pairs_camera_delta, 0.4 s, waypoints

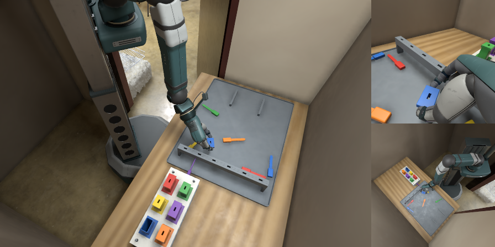R 100 76 883, 56 47 68, 2 81 -59, 25, tips 15 18 124, 15 74 125, 6 43 71. Base. Camera 828, 0 -58 -81

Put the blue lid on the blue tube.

position x=-71 y=+40 z=-115 rotation rx=+0.4 ry=+5.0 rz=+9.4 grip=-15 thumb thumb_x=+0 thumb_y=+4 thumb_z=-1 index index_x=+0 index_y=-2 index_z=+0 middle middle_x=+0 middle_y=+0 middle_z=+0 | base forward=+0 left=+0 turn_left=+0.0
